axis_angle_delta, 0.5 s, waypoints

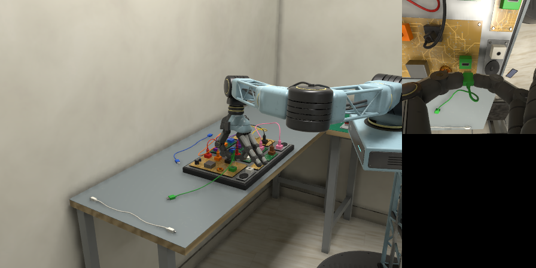R 604 45 83, 2 17 -98, -91 41 5, 10, tips 0 -19 157, 30 115 165, 0 14 160, -30 122 159. Base. Camera 443 1474 739, 18 -92 -36, -98 -19 -3

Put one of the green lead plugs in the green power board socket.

position: 0.4 -0.3 -1.0; rotation: 0.06 -0.06 1.00 0.7; gripper: 0.0; thumb: 0.0 2.2 -1.4; index: 0.0 0.2 -0.2; middle: 0.0 -3.4 -2.5; ring: 0.0 0.5 -0.5
base: 0.0 0.0 -0.1
